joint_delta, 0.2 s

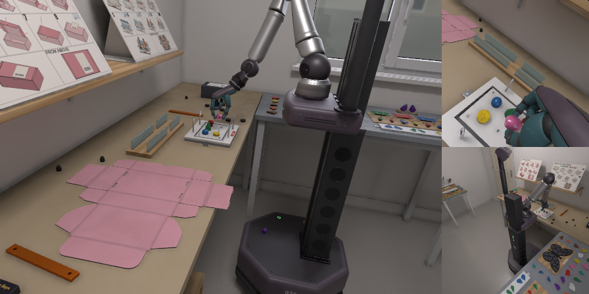R joints 49 37 40 136 -13 -15 -16, 415 21 865, -4 17 -98, 98 21 0, 10, tips 15 29 124, 15 63 125, 6 44 67, -9 40 59, -21 40 53. Torso joints 685. Base. Camera 173 1243 1294, 16 -89 -42, -97 -21 7

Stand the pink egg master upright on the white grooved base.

R247386377535726457396490t501510497i502490497m500500497r500501499l500501498 B500500500
